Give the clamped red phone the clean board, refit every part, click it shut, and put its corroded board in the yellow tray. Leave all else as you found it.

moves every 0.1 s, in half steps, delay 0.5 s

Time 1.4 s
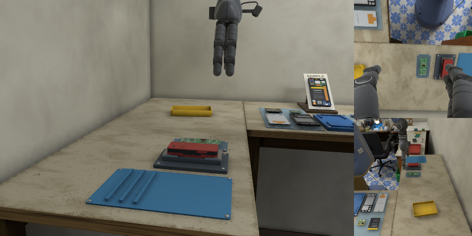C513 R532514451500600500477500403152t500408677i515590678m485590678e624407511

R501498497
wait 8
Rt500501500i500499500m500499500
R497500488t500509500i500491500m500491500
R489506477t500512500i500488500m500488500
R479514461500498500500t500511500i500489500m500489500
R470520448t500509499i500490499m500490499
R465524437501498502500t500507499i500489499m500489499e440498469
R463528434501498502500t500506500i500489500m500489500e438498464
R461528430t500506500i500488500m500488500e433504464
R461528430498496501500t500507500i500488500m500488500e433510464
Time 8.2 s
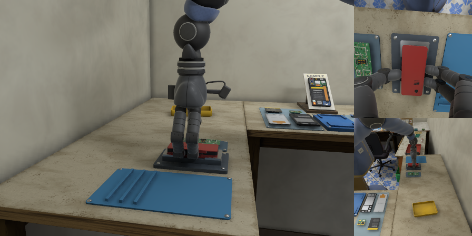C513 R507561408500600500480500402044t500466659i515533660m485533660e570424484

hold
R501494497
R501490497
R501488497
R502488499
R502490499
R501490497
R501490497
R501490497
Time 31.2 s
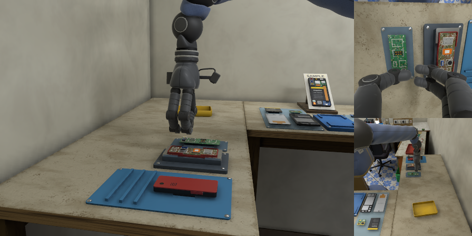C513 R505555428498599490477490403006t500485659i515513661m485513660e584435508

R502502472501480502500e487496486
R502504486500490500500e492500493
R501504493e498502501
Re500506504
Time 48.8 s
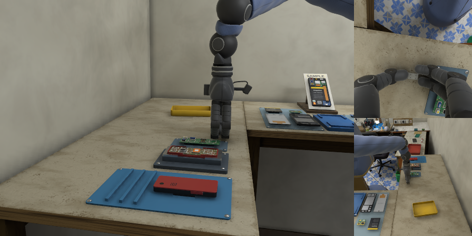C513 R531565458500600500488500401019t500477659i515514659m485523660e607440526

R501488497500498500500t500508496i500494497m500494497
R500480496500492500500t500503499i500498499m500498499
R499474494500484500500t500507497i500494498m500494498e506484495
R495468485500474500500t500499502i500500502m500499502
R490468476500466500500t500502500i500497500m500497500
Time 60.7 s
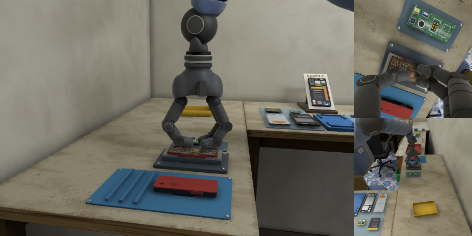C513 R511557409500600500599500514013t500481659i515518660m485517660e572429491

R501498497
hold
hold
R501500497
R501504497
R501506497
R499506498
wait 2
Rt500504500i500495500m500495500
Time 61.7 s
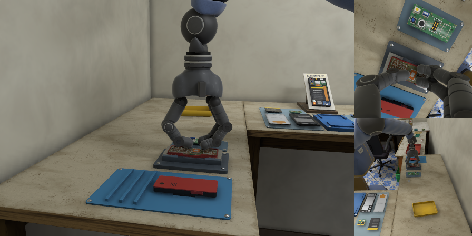C513 R511558409500600499599500514013t500481659i515518660m485517660e572429491

Rt500505500
Ri500495500m500495500
Rt500499500i500494500m500499500
hold
Rt500500499i500498500
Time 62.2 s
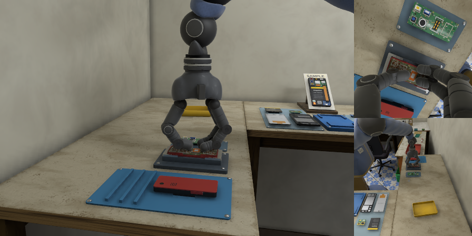C513 R510559409500600499599500514013t500482659i515517660m485517660e571430491

R501500497t500502499i500500499m500498499
hold
Rm500497499
hold
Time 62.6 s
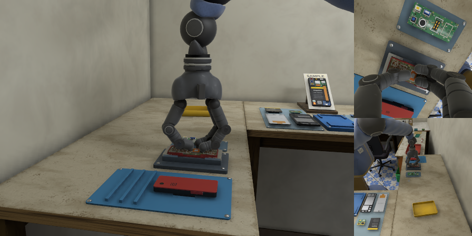C513 R510559409500600499599500514006t500484659i515511661m485515661e571430491

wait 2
R501498497
hold
R501496497
R501494497
R503490501
R506484513
R510480529
R516486555497500504500
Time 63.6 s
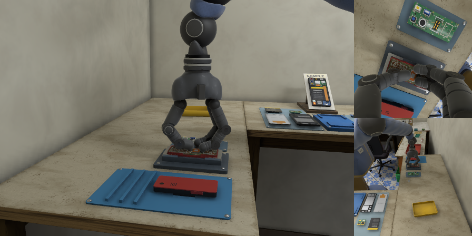C513 R510559409500600499599500514006t500484659i515510660m485515660e571430491

R520494577495500507500e566516575
R523496589493500508500e579520584
R523498587494500505500e579524579
R520506573495500504500e566528566
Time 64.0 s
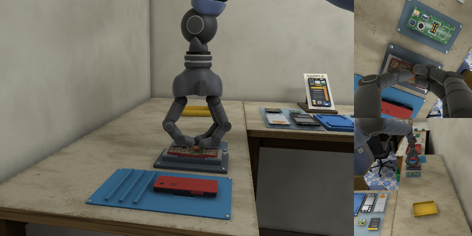C513 R511557411500600500599500515005t500484659i515510660m485515661e573429492

R515514557497500504500e550528551
R510518533499500503500e525524532
R505520515e508518516
R502514504
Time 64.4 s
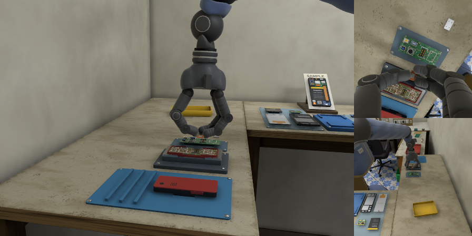C513 R514555428495600495599506514005t500484659i515510660m485515661e586431507

R502508499
hold
hold
hold
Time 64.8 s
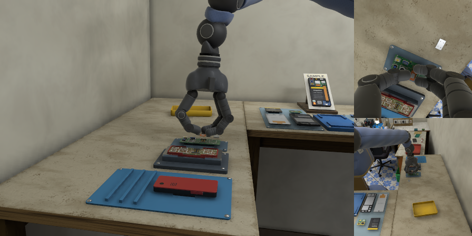C513 R517560439493599492599508514005t500484659i515510660m485515661e597437518

hold
hold
hold
R501500497500502500500
R501502497
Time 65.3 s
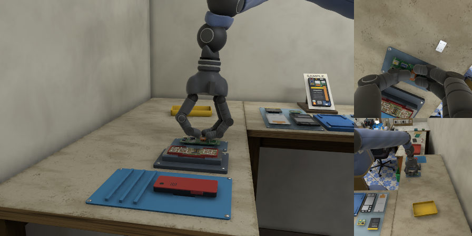C513 R517561439493599493599508514005t500484659i515510660m485515661e597438518

R501502497500502500500
R501500497
hold
R504498498
R504500500
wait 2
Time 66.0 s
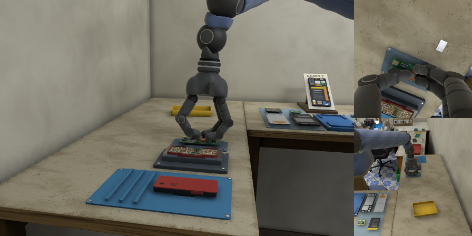C513 R517562439493599493599508513005t500484659i515510660m485515661e596438518

hold
hold
hold
hold
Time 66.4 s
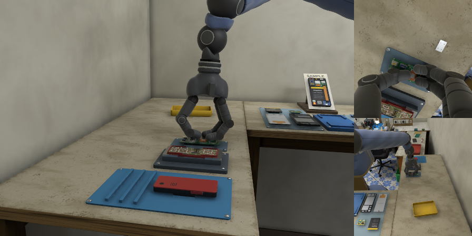C513 R517562440493599493599508513005t500484659i515510660m485515661e596438518

R501498497501500497500
R501498497505500496500
R499498498506500495500
R499498498506500495500
R501498497503500496500
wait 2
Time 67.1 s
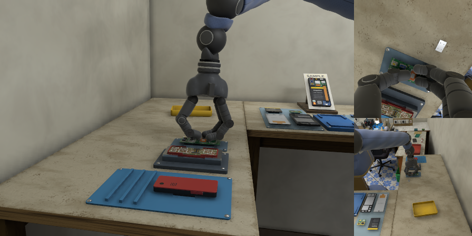C513 R517562440495600494599506513005t500484659i515510660m485515661e595438517

hold
hold
Rm500498499
Rt500501500m500499500
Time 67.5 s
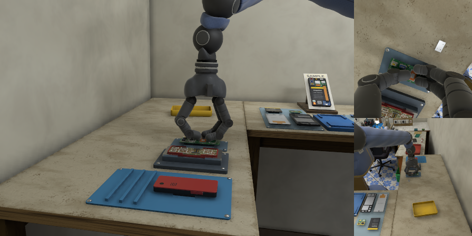C513 R517562440497600496599503513005t500484659i515510660m485515661e593437515

Rt500499500i500501500m500501500
Rt500497500i500503500m500502500
Rm500503500
hold
hold
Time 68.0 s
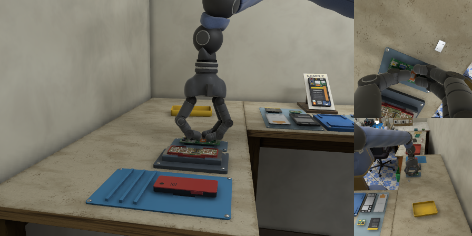C513 R517562440497600496599503513005t500484659i515510660m485515661e593437515

hold
hold
R502492499t500497500i500503500m500502500
R501488497t500496500
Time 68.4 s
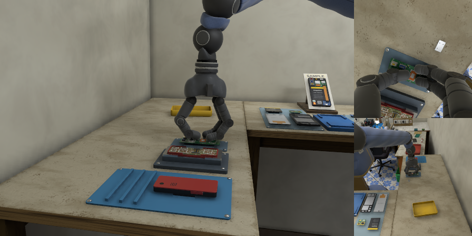C513 R517562440497600496599503513010t500482659i515512660m485516660e593437515

R500478491t500498500i500505500m500501500
R498470483t500501500
R494470470502508499500
R490476452502516499500t500501500e468482467
R484486427503524496500e450482453
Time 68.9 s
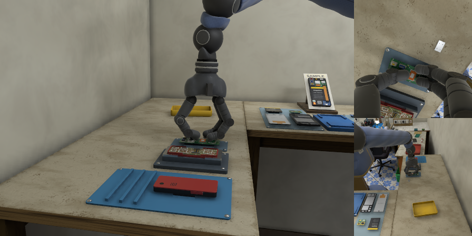C513 R517561440497600496599503513015t500479659i515514660m485518661e593436515

R483492410503528496500e435490440
R483498410504528498500e435498440
R484498423502526499500e445500447
R488498439501520497500
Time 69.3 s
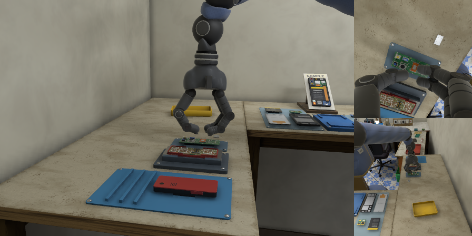C513 R516556433497600497600503507016t500480659i515518660m485519661e590432510

R492500457502514499500
R495504467500508500500
R497504477
R498504487
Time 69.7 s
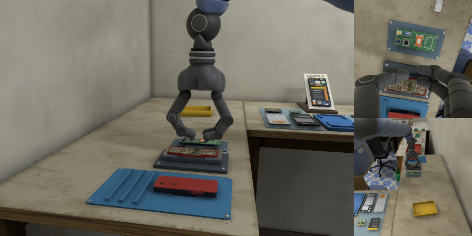C513 R513556417499600500599501489016t500480659i515518660m485519661e579430500

R499504494
R501502497
hold
hold
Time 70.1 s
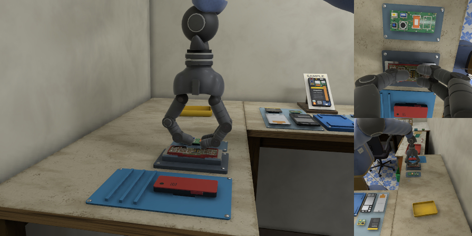C513 R511557408500600500598500479016t500480659i515518660m485519661e572430491

hold
hold
hold
R501500497
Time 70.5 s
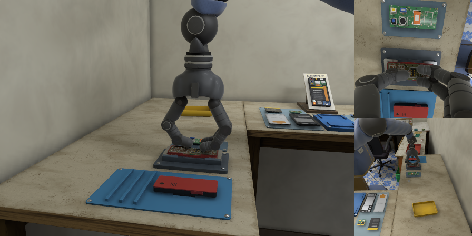C513 R511558407500600500598500480016t500480659i515518660m485519661e570431491

R501504497
R502504499
R502504499
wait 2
Rt500504500i500496500m500495500
Rt500505500
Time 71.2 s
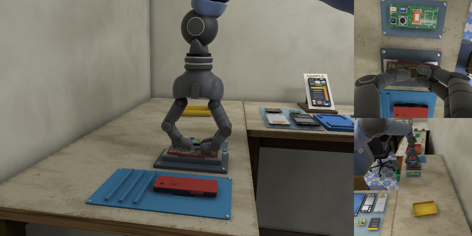C513 R511558407500600500598500480016t500480659i515518660m485519661e570432491

Ri500495500m500495500
Rt500499500i500499500m500499500
R501500497t500502498i500498499m500497498
Rt500505496i500496497m500495497
Rt500507496i500495497m500494497
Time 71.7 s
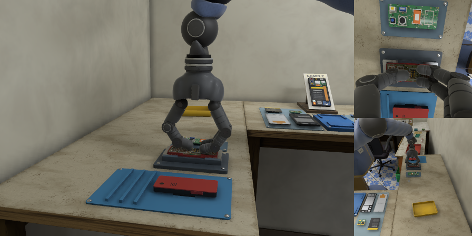C513 R511559407500600500598500480012t500482659i515516660m485517660e570432491

hold
Rt500507496i500494497
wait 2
R501496497500500496500
R501494497499500494500
R501492497
R504490498
R505484497
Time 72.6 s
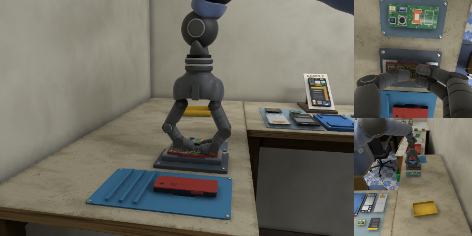C513 R511559407500600500598500480011t500482659i515516660m485516660e570432491

R504482498500502500500
R503482510500508500500
R501486524502516499500
R501488538502526499500e521502525
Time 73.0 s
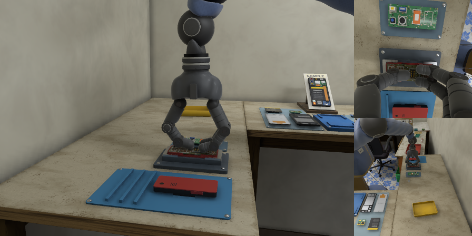C513 R511558407503600499598497480011t500483659i515516660m485516660e570432490

R502490546500534500500e527506532
R503492552500538500500e530510539
R501496557503538501500
R500498560503536501500
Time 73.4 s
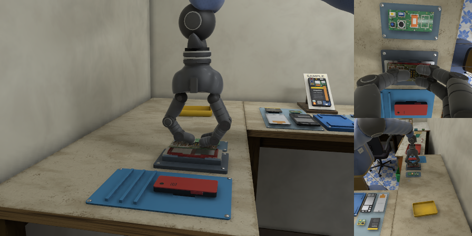C513 R511555409503600499597497476011t500483659i515516660m485515660e571431492

R502498559502536499500
R502498559500538500500
R500498560501538502500e531514536
R502496559503538501500
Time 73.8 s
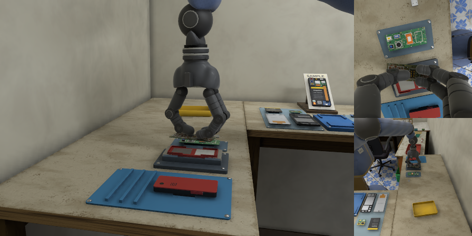C513 R511554420503600499588497452011t500483659i515516660m485515660e577432498

R501496557503538501500
R502498559503538501500
R500498560503538501500
R502500559502536499500e528514526
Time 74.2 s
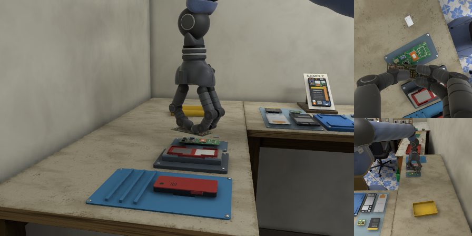C513 R511554433502600498571497430011t500483659i515516660m485515660e584435507

R501502557502536499500e528512524
R501506553503536501500
R501512548503538501500
R501520542503538501500
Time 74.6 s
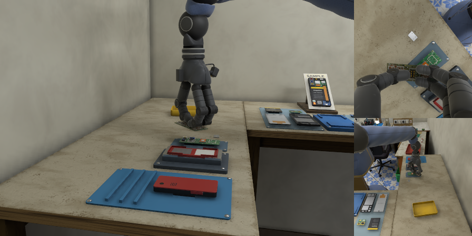C513 R511554447501600499548498412011t500483659i515516660m485515660e590438514

R501524533503536501500
R502524521501538502500
R502524513501536502500e503520510
R502520504503528501500
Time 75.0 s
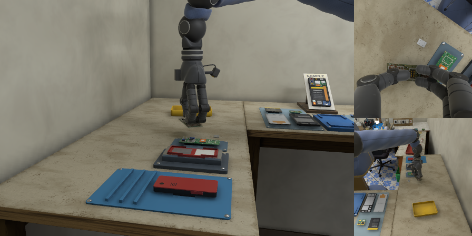C513 R510555460501600499522499402011t500483659i515516660m485515660e596441520

R502516499503520501500
R502512499500512500500
R502506499
hold
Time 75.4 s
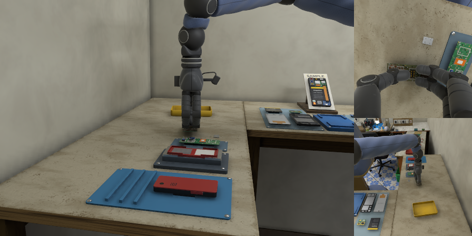C513 R510561467500600500493500400011t500482659i515516660m485515660e599446524

R501500497
hold
hold
Rt500504498i500497499m500497499
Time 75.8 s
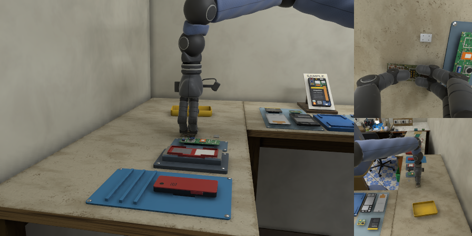C513 R510565467501600500480500402011t500482659i515516660m485515660e598449525

Rt500499500i500499500m500499500
R501498497t500498500i500502500m500502500
Rt500497500i500503500m500503500
Rt500498500
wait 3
R502496499t500499501
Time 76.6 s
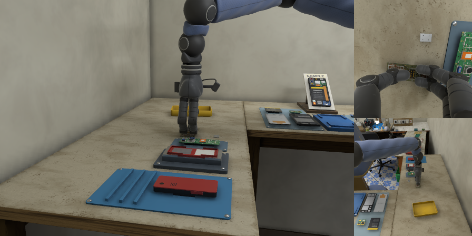C513 R510565467500600500480500402012t500482659i515516660m485515660e598449525

R502494499
R501492497
R501486497m500501500
R501486497t500501499
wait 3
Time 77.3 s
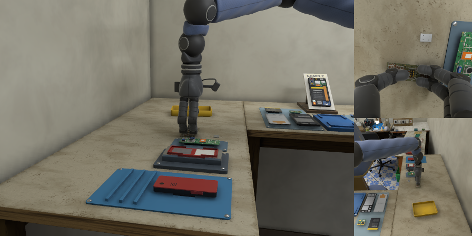C513 R510565467501600500480500402016t500480659i515519660m485518660e598449525

R502492499t500497500i500502500m500503500
R504488498
R508480494i500502500m500502500
R517474489
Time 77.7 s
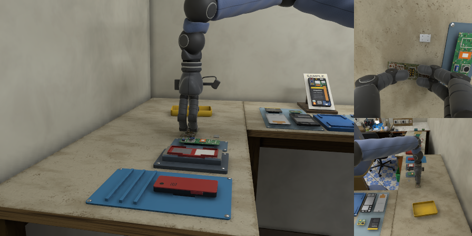C513 R510563467500600500480500402016t500480658i515519660m485518660e598448524

R535478481500496500500
R555486471500490500500e527496514
R566492467500488500500e529496515
R566498466500490500500e528500515
R553508472500494500500e520508513
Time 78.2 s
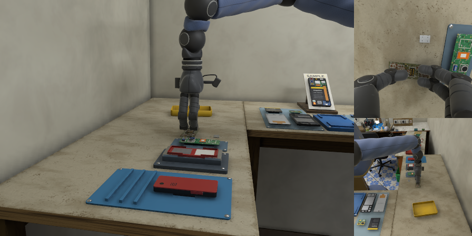C513 R511561467500600500480500402021t500478658i515520660m485521660e599447525

R540516478499494498500
R524518486
R512518492
R505512497
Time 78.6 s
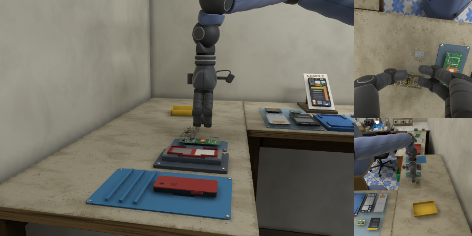C513 R521558462500600500486500401021t500477658i515521660m485521660e605445527

R502506499
hold
R501498497
hold
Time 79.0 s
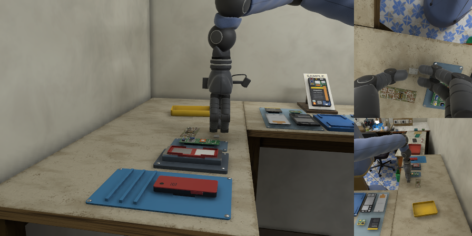C513 R531562458500600500490500401021t500477658i515521660m485521660e607447529

hold
hold
hold
hold
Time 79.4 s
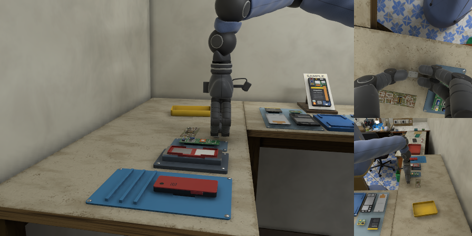C513 R531564458500600500490500401021t500477658i515521660m485521660e607448529

R501500497
R501504497
R501506497
R502506499501500502500
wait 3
Rt500506500i500495500m500495500
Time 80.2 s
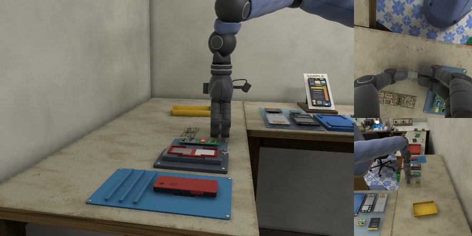C513 R531565457500600500490500401021t500477658i515521660m485521660e606449529

hold
Ri500495500m500495500
Rt500499500i500495500m500499500
Ri500495500m500499499
Ri500495500
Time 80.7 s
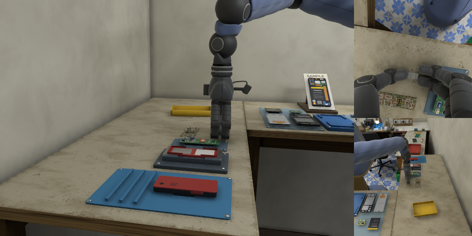C513 R531565458500600500490500401021t500477658i515521660m485521660e607449530

R501498497i500495499
Ri500495500
Rt500502499i500499499m500498499
Rt500503499
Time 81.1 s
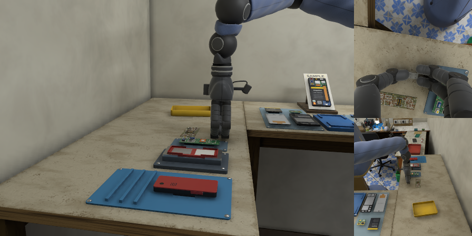C513 R531565458500600500490500401014t500480659i515514660m485519661e607449530

hold
hold
R501492497
R501486497
